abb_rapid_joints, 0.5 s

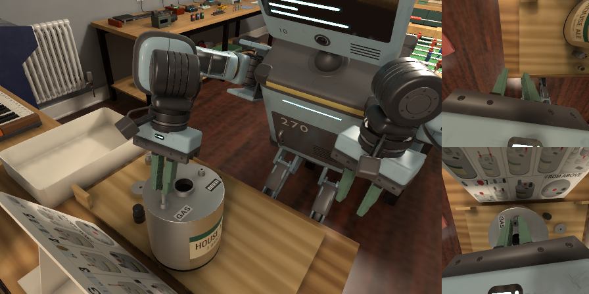R joints 141 22 -89 73 -86 92 -137, 633 -120 1051, 26 3 -97, 15 -99 1, 14. L joints 151 39 -92 100 -65 102 -132, 476 184 1076, 0 0 -100, -27 -96 0, 30. Torso joints 340. Base. Camera 889 169 1432, -67 -43 -61, -57 82 5
T_ROB_R: MoveAbsJ [140.8,21.8,-89.1,73.2,-85.7,92.1,-137.1], vmax, fine, tool0;
T_ROB_R: g_MoveTo 13.6;
T_ROB_L: MoveAbsJ [150.8,38.8,-91.7,99.8,-64.7,102.3,-132.4], vmax, fine, tool0;
T_ROB_L: g_MoveTo 29.8;
Set_torso [340.2];
Set_base [0.0,0.0,0.0];

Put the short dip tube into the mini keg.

T_ROB_R: MoveAbsJ [140.2,22.1,-89.3,73.9,-86.1,91.5,-136.7], vmax, fine, tool0;
T_ROB_R: g_MoveTo 0.0;
Set_base [-0.2,-0.1,0.0];
